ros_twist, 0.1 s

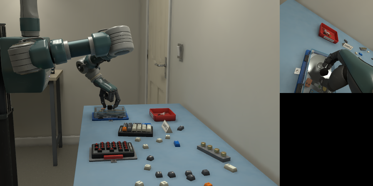R 371 108 905, 0 0 -100, 94 -34 0, 29, tips 15 25 124, 24 68 125, 7 69 125, -10 41 59, -22 41 53. Base. Camera 297 -1285 1246, 15 97 -20, 99 -15 1

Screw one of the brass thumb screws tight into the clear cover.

twist: {linear: {x: 0.000, y: 0.000, z: 0.000}, angular: {x: 0.00, y: 0.00, z: 0.00}}
gripper: {position: 0.030}
thumb: {thumb_x: 0.000, thumb_y: 0.000, thumb_z: 0.000}
index: {index_x: 0.000, index_y: 0.000, index_z: 0.000}
middle: {middle_x: 0.000, middle_y: 0.000, middle_z: 0.000}
ring: {ring_x: 0.000, ring_y: 0.000, ring_z: 0.000}
little: {little_x: -0.011, little_y: 0.007, little_z: -0.003}
cmd_vel: {linear: {x: 0.000, y: 0.000}, angular: {z: 0.00}}
